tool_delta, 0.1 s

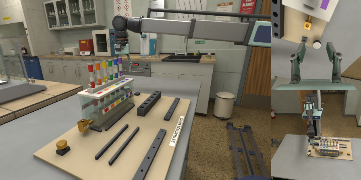R -67 150 773, 0 100 0, -100 0 8, 56. Base. Camera 1193, -1 32 95, 100 3 0

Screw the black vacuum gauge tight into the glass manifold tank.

R447500562500500472500 B500500500
